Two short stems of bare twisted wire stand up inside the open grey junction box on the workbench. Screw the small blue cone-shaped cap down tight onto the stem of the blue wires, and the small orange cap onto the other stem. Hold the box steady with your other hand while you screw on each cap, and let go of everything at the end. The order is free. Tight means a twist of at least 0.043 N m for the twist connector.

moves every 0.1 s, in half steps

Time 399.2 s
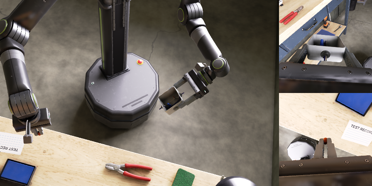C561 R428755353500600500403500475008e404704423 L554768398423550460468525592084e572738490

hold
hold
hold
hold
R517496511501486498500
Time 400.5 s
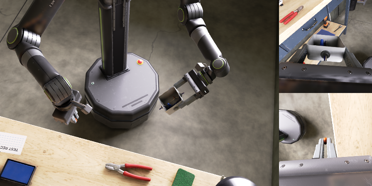C561 R461753367513599501474504404008e413715425 L554768398423550460468525592084e572738490

R596498543486416484500
R597496541483418485500
R599496542481418486500
R599496542479418485500
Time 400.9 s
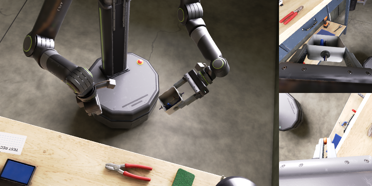C561 R482753376523597500536492407008e424726428 L554768398423550460468525592084e572738490

R600496540477418484500
R599498542473420483500
R600496543470422484500
R602496544467422484500
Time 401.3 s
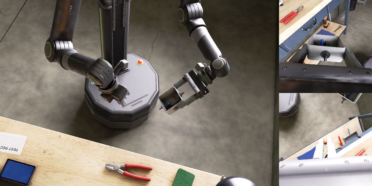C561 R504753385536593499580469448008e441737433 L554768398423550460468525592084e572738490

R603496543464424482500
R603498543461426483500
R599498542458428484500
R592504538465440485500
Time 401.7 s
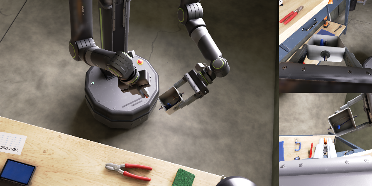C561 R526752394549587497587452509008e461745443 L554768398423550460468525592084e572738490

R584512535471456489500
R577520531479470492500
R569526526486480496500
R549522519489486498500
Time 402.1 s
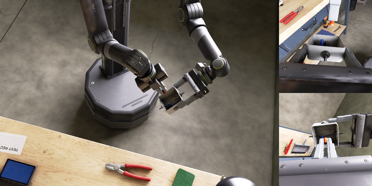C561 R544757400555584496578450538008e478747456 L554768398423550460468525592084e572738489

R529514513494492499500
R512506507
hold
hold
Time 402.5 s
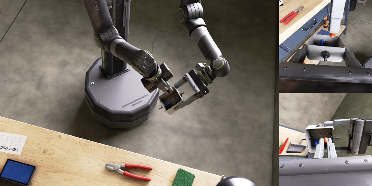C561 R548759402555583496576451542008e482747459 L554768398423550460468525591084e572738489

hold
hold
R501498503
hold
R499500502
hold
R499500502
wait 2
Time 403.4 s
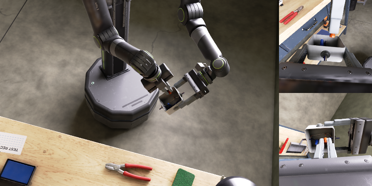C561 R548759402556583496576451542008e482747459 L554768398423550460468525592084e572738489

R503504502498498499500
R509512501
R513520501
R518524502
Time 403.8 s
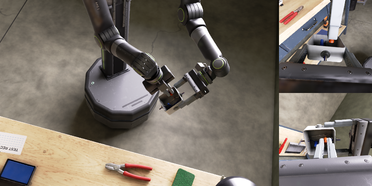C561 R550763401556583496576451543008e483747460 L554768398423550460468525592084e572738489

R515522502500498500500
R509514501
R506508501
R506506501
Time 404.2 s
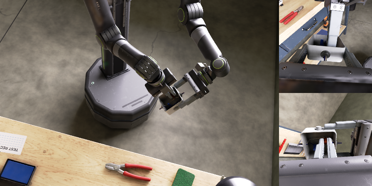C561 R552766401556583497575451544008e484747461 L554768398423550460468525592084e572738490

R503506502
R503504502503506499500
R501502503520532498500
R501498503540560496500
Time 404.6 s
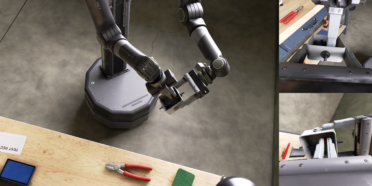C561 R553767401556583496581446525008e485747461 L554768398423550460469525592084e572738490

R499498502554580496500
R499498502559588496500
R499500502561592496500
R501500503561594496500
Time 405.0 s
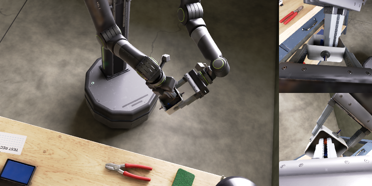C561 R553767401556583496570451447008e485746461 L554768398423550460469525592084e572738490

R501500503561594496500
R501498503561594496500
R499498502563594494500
R499498502561594493500
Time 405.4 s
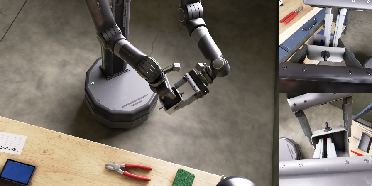C561 R553767401556583496511488401008e485746461 L554768398423550460469525591084e572738489

R499500502561594496500
R501500503561592496500
R502500501561592496500
R499500502563594494500
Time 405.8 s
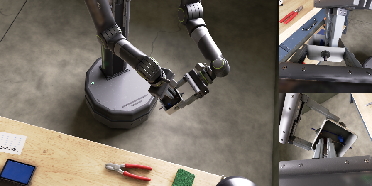C561 R553767401555583496446533423008e485746461 L555768398423550460468525591084e572738489

R499498502561594496500
R499500502561594496500 L498498503
R499500502561594496500
R499500502563594494500
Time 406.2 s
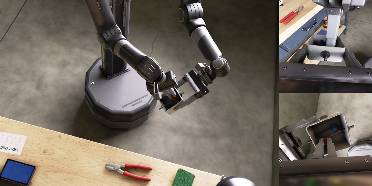C561 R553767401555583496417555497008e485746461 L554768398423550460468525591084e572738490

R499498502561594496500
R499498502561594496500
R501498503561592496500
R501500503563594494500
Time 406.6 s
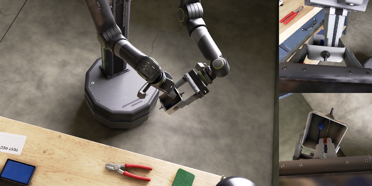C561 R553767401555583497444540573008e485746461 L554768398423550460468525591084e572738490

R501500503561594496500
R499498502561594496500
R499498502563592494500
R499498502560592495500
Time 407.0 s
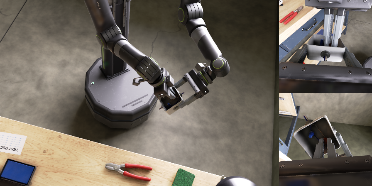C561 R553767401556583497510497599008e485746461 L554768398423550460468525591084e572738490

R499500502556586497500
R501498503550574496500
R501498503530544497500
hold
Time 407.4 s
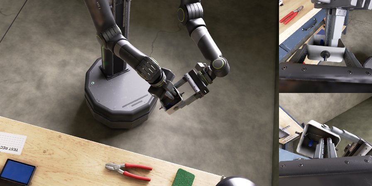C561 R553767401555583497550470581008e485746461 L554768398423550460468525592084e572738490

hold
hold
R499498502500500500510
R499498502500502500509
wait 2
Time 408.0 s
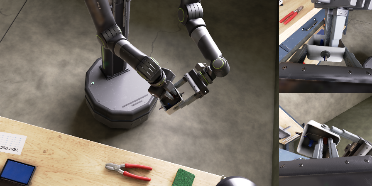C561 R553767401555583496551470581018e485746461 L554768398423550460468525591084e572738490

hold
hold
R501500503488482500500
R501500503468450502500
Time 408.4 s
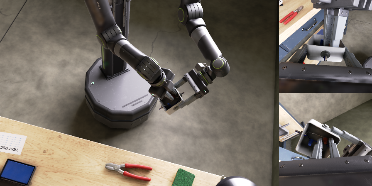C561 R554767401556583497542475587017e485746461 L554768398423550460468525592084e572738490

R499500502451426503500
R499498502441412504500
R499498502437408506500
R501498503436404505500
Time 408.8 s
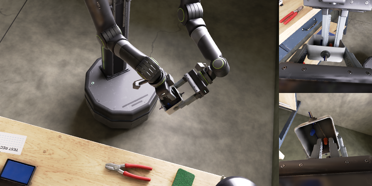C561 R553767401555583496478519596017e485746461 L554768398423550460468525592084e572738490

R501498503436404505500
R499498502436404505500
R498498503436404505500
R499498502436404505500
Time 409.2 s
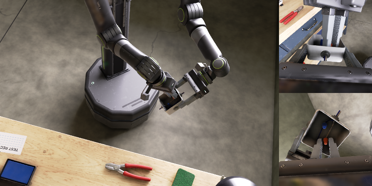C561 R553767401555583496424552539017e485746461 L554768398423550460468525592084e572738490

R499500502437404506500
R499500502437404506500
R499498502436404505500
R499498502436404505500
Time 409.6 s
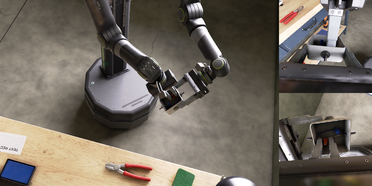C561 R553768401555583496425548455017e485746461 L554768398423550460468525592084e572738490

R501498503436404505500
R501498503436404505500
R499498502436404505500
R498498503436406505500
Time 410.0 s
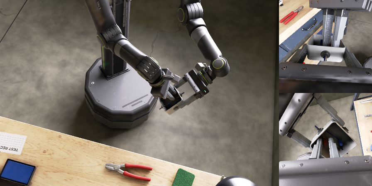C561 R553767401555583496479509403017e485746461 L554768398423550460468525591084e572738490

R498498503440410505500
R501498503446416504500
R500498500458438503500
R499500502480472502500
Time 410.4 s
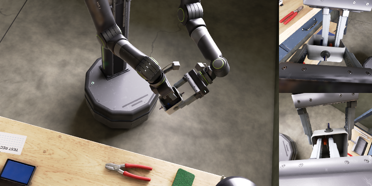C561 R553767401556583496531475408017e485746461 L554768398423550460468525592084e572738490

hold
hold
hold
R499498502500500500484
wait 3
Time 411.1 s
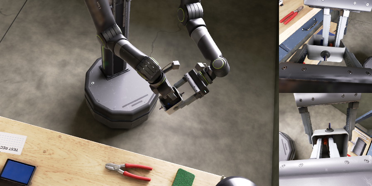C561 R553768401555583496532474409010e485746461 L554768398423550460468525591084e572738490

hold
hold
R501498503510516499500
R501498503530544497500
